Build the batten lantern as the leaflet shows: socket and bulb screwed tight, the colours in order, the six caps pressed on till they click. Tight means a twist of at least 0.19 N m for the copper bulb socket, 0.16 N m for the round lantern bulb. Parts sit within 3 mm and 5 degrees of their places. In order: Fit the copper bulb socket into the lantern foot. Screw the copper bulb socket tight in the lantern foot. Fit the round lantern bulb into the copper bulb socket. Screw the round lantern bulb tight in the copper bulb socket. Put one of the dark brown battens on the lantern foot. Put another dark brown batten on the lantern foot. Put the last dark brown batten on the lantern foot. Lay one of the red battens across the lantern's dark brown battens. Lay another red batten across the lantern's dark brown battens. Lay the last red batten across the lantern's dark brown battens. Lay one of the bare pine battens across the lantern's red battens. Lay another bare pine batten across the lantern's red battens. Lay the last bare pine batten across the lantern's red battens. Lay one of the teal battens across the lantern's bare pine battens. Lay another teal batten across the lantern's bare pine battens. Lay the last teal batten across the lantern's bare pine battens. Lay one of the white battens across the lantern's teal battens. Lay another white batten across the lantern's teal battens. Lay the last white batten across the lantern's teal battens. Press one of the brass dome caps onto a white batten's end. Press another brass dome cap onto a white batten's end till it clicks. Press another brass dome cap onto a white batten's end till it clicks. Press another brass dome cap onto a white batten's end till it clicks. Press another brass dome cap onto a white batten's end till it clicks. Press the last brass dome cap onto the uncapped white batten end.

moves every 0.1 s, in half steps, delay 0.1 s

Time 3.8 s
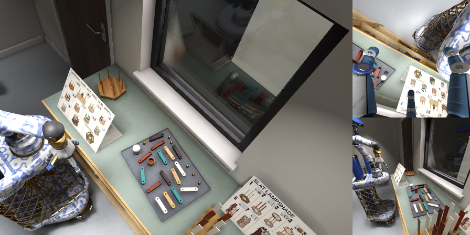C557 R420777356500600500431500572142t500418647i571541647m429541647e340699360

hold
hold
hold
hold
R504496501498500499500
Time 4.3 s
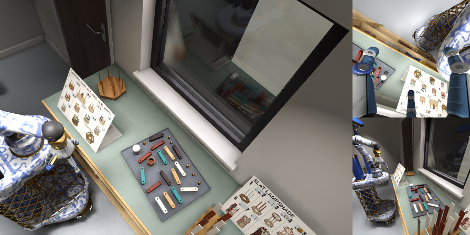C557 R420777356500600500431500572142t500418647i571541647m429541647e340699360

R512486501495502497500e506492518
R526470503489504493500e511484538
R541456509486504492500e522478557
R559450518482504491500e537476574
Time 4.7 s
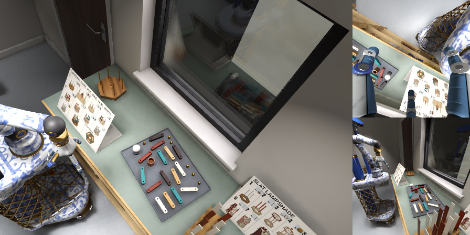C557 R424772356503600494432507573142t500418647i571541647m429541647e342697365

R575452528478504490500e554478586
R590464542479502493500e572484589
R604486552483498495500e592492584
R613514558488496499500e607504571
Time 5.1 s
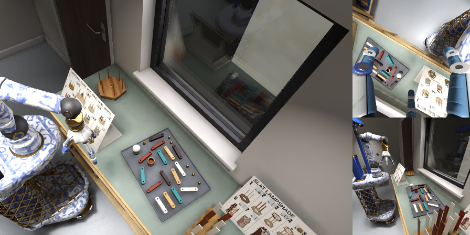C557 R442763363508597479434521572142t500418647i571541647m429541647e354692383

R616544563495494503500e618518554
R614572563505494505500e624530532
R605590558513494505500e619540510
R590598550519496505500e608544491
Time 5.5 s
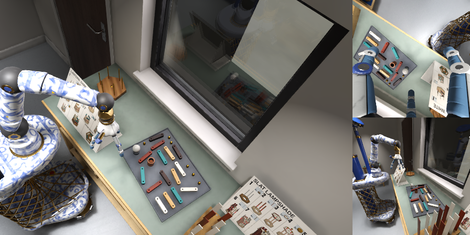C557 R467775376505597478430519569142t500418647i571541647m429541647e381696395

R571594543522500504500e591546476
R557582536524502502500e572544469
R542564528522502502500e555536471
R528544518516502500500e535524476
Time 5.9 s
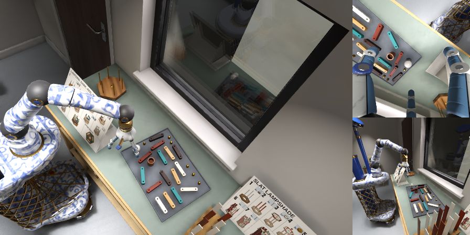C557 R482795386500600494430504571142t500418647i571541647m429541647e402707391

R514524510511502499500
hold
hold
R500498500
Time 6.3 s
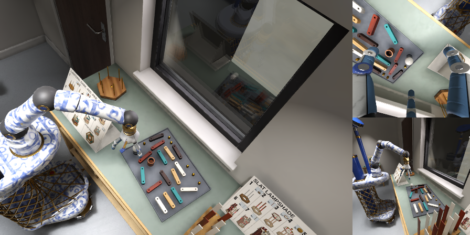C557 R484799388500600500431500572142t500418647i571541647m429541647e407710388

hold
R504504501t500503500i497499500m503498500
R516518500t500509500i492496500m508496500
R537538499t500512500i490494500m510494500
R562566500t500510500i491494500m509495500
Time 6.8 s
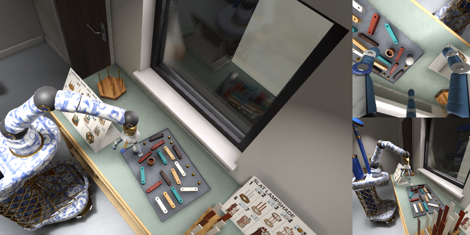C557 R486801388500600500431500572140t500422647i567539647m433539647e409711388

R579586500t500508500i491494500m509495500
R587594500t500506500i491495500m509495500
R585594499t500505500i491495500m509495500
R575594499t500506500i491495500m509495500
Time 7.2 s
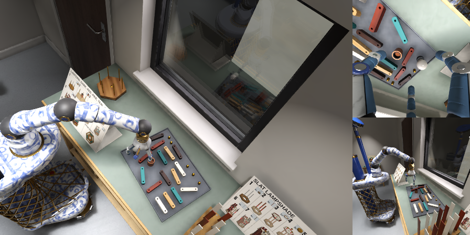C557 R502818388499600500431499572113t500434647i555532647m445532647e425730388

R562586500t500507500i491495500m509494500
R537566499t500508500i490495500m509494500
R515542500t500508500i490494500m510494500
R502520499t500508500i490494500m510494500
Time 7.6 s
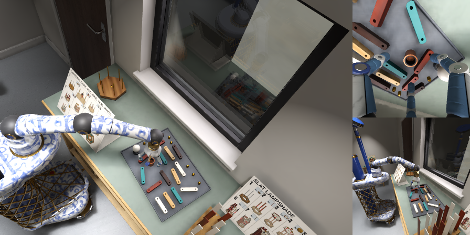C557 R515836387499600500431499572091t500442647i545526647m455526647e436754388

R500506500t500508500i491495500m509495500
Rt500508500i495497500m505498500
Rt500510500i497498500m503498500
Rt500502499i496498499m504498499
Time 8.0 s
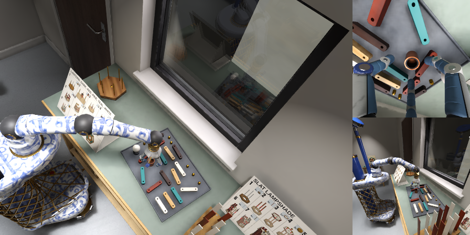C557 R515839387500600500431500572069t500452647i534520647m465520647e436755388

R500504500t500508498i488493496m513493496
R498510501t500504500i500500499m501500500
R498508501t500505499i497498499m504498499
Rt500501501i506503502m494503502
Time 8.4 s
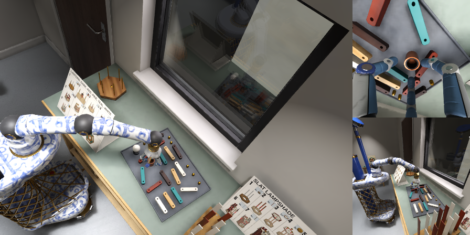C557 R515840387500600500431500572052t500461646i527516645m473516645e436755388

hold
hold
R501512498t500504500i496498500m503498500
R501524498t500505500
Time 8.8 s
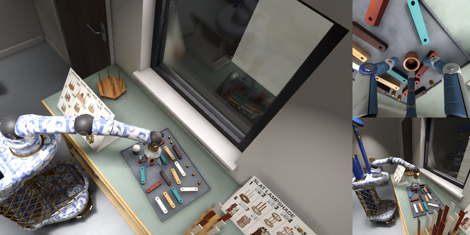C557 R515840387500600500431500572059t500462647i532518647m468518647e436755388

R500528500t500505500
R500526500t500503499i497498499m503498499
R500518500t500508498i490494497m510494497
R500510500t500502500i498499500m502499500
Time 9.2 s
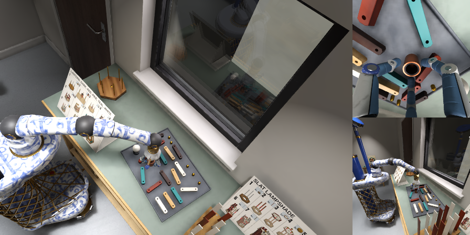C557 R515846387500600500431500572049t500467647i528516646m472516647e437758388

Rt500505499i494497498m506497498
Rt500497501i505503501m496503501
Ri504502501
Rt500497501i505503502m495503502
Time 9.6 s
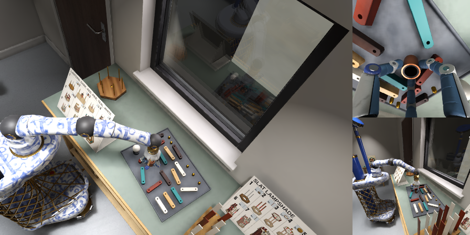C557 R515847387500600500431500572039t500471646i523513645m477513645e437759388

Rt500502501i499500501m501499501
Rt500504500i496498500m504498500
Rt500505500m505497500
Rt500505500i496497500m505497500
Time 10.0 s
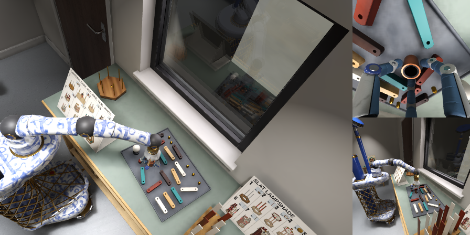C557 R515847387500600500431500572043t500471647i526515647m474515647e437759388

Rt500501500i499500500m501500500
Rt500506498i493496497m507496497
Rt500511495i486492493m514492493
Rt500515494i482489491m518489491
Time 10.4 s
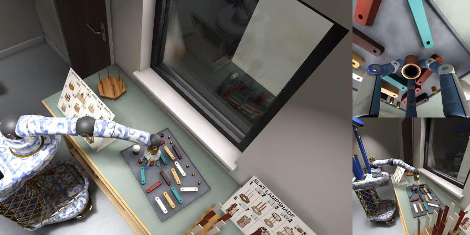C557 R515847387500600500431500572037t500474647i523513646m477513647e437759388

Rt500514494i483490492
hold
R500496500
R500478500
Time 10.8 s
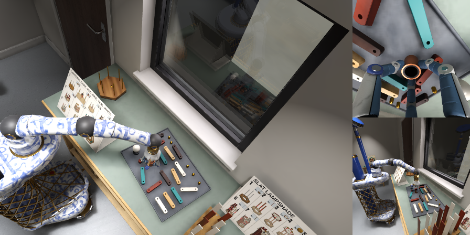C557 R515847387500600500431500572034t500475646i522512645m479513646e437759388

R497458503500498500500
R490440514500496500500
R481432532500490500500
R465442563500482500500
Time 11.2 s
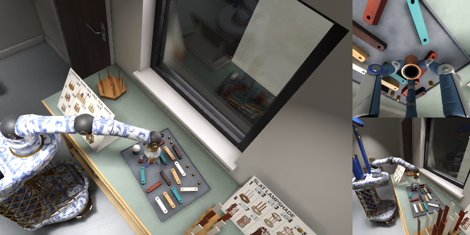C557 R514839389500600500430500571034t500475646i522512645m479513646e436753389

R450458590499476502500
R443468601499472502500
R442472603499472502500
R442472603499472502500
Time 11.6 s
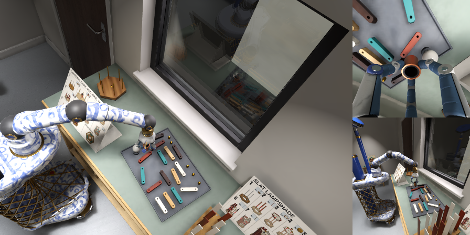C557 R504829406501600500419501558034t500475646i522512645m479513646e429736396

R442472603500472500500
R440472602502472501500
R440470602501470502500
R442470603499470502500
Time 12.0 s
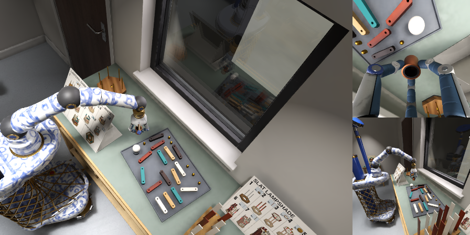C557 R492823429501600500408501539034t500475646i522512645m479513646e421726405

R442472603499472502500
R442472603499472502500
R442472603500472500500i483492492m516489491
R442472603502472501500
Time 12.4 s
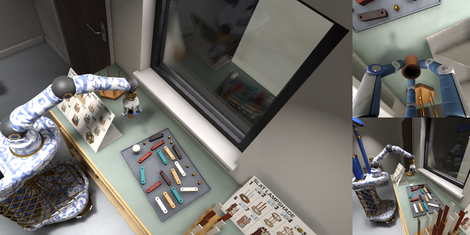C557 R479817452500600499402500518034t500475646i522512645m479513646e415721413

R442472603502472501500
R442472603500472500500e477502548
R440476602499472502500e478508552
R440480604501472502500
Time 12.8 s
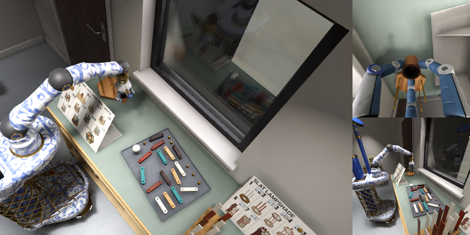C557 R466811475501600500400501496033t500475646i521512645m479512646e410721423

R442482603502470501500
R440486602500470500500
R440492602500472500500
R446496597502474501500
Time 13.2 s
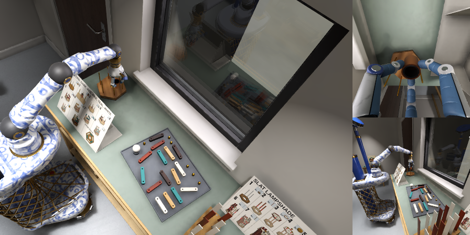C557 R453807498500600499403500474033t500475646i521512645m479512646e406725435

R454498583502478501500
R469506556502486501500m515489492
R484514529501492498500
R496510509
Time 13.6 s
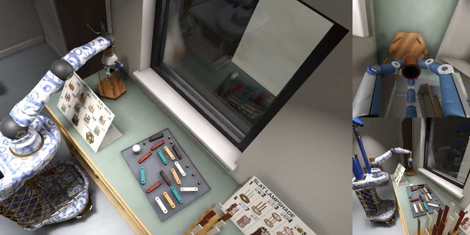C557 R443807516499600499409499459033t500475646i521513645m479512646e403734446

R499504502502500501500
hold
R501498498
R500498500
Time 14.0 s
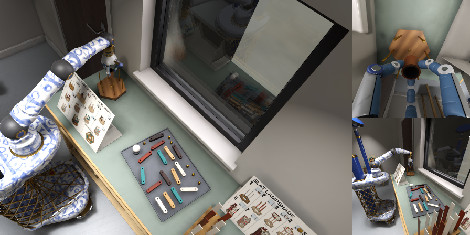C557 R443809517500600500410500457033t500475646i521513645m479512646e403735447

R497498512i484491493m516489492
R494500523
R495500517
hold
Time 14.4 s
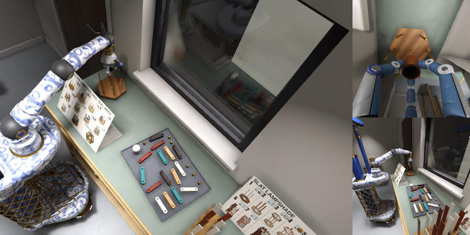C557 R442808520500600500409500457033t500475646i521512645m479512646e402738449

hold
R500498500
R499502502
R500522500
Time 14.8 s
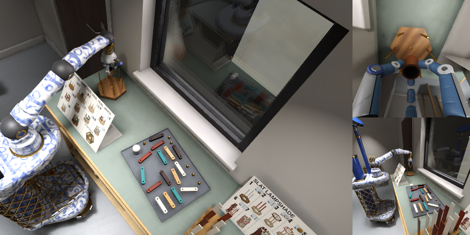C557 R442808521500600500410500457033t500475646i521512645m479512646e402739450

R502546499
R502574499
R502592501
R499590502
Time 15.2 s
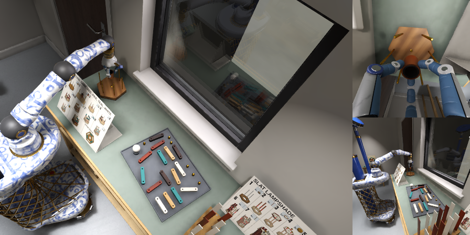C557 R442818520500600500410500457033t500475646i521512645m479512646e403741450

R500576500
R500554500
R501534498t500514494i485490493
R500516500
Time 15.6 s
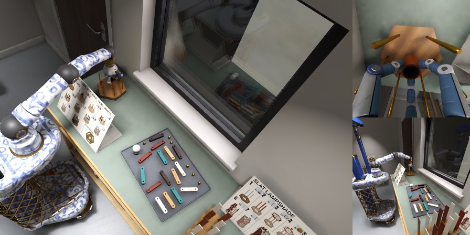C557 R442836521499600500410499457033t500475646i521512645m479512646e405748452

hold
hold
hold
hold
R499500498
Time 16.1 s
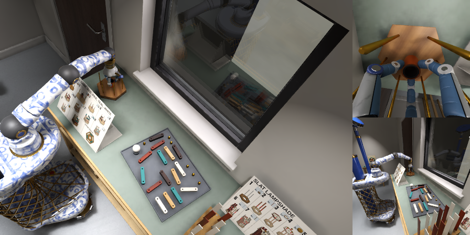C557 R442838521500600500410500457033t500475646i521512646m479512646e406749453

R497504497
R499506498
R500508500
R500510500
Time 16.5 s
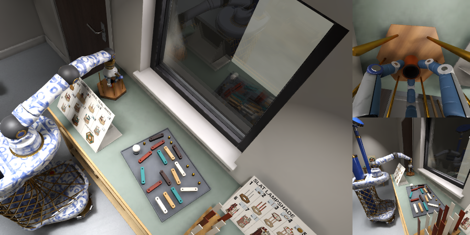C557 R442839520500600500410500457033t500475646i521512646m479512646e406749452

R500510500500504500500
R500506500500524500500
R501502498500550500500
R501502498500580500500
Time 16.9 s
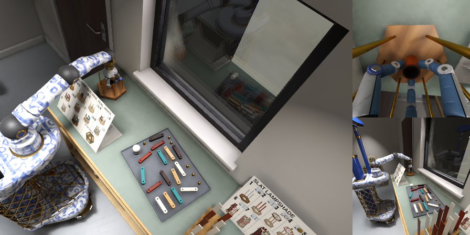C557 R442840520500600500405500469033t500475646i521512646m479512646e405750453

R501502498500602500500
R501502498500612500500
R501502498499614502500
R500502500499614502500
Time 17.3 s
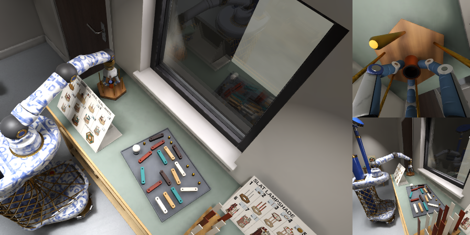C557 R442840520501600500410500544033t500475646i521512646m479512646e403748455

R500502500499614502500
R501502498499614502500
R501502498500614500500
R498502499500614500500i483491492m515488492
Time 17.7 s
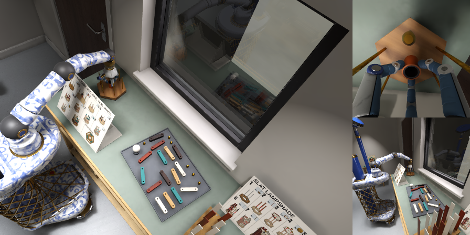C557 R442840520500600500476500597033t500476646i522512646m479513646e400749457

R498502499499614502500
R500502500499614502500
R500502500500614500500
R498502499500614500500
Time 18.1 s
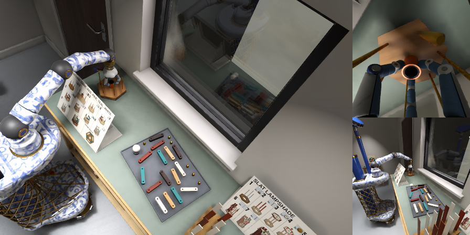C557 R442841520500600500558500581033t500475646i521512646m479512646e396749459

R498502499500614500500
R498502499500614500500
R498502499500614500500e480508513
R498504499501612502500
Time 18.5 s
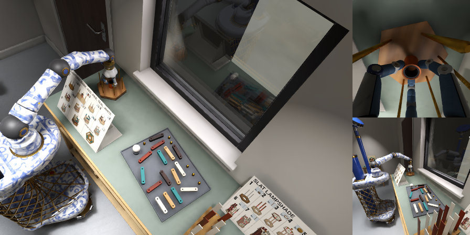C557 R442841520500600500600500508033t500476646i521512646m479513646e393749461

R498504499502612501500
R498502499500614500500
R498502501499614502500
R498504501499614502500
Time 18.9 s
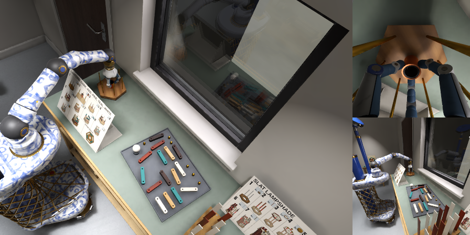C557 R442841520500600500571500429033t500475646i522512646m479512646e389751464

R498504499500608500500
R498502499500588500500
R498502501500564500500
R498504501499536502500
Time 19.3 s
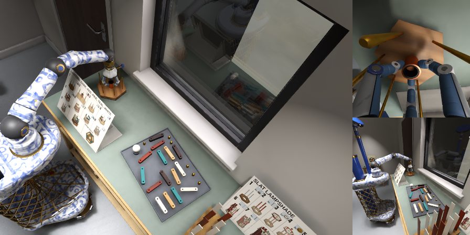C557 R442841520500600500505500400033t500475646i522512646m479512646e387752465

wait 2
Rt500510496i487494494m511491495
Rt500503499i495498499m504497499
Rt500499500i501500500m499500500
Rt500499500i501500500m499501500
Rt500498500i501501500m498501500
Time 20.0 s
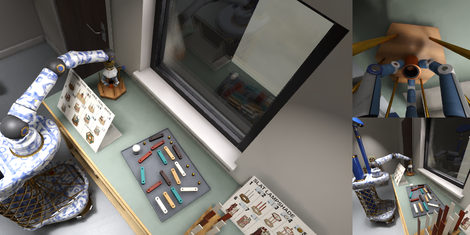C557 R442841520500600500495500400035t500474646i523513646m478513646e387753465

Rt500498500i501501500m498501500
Rt500497500i502501500m497501500
Rm498501500
hold
Ri501501500m499501500
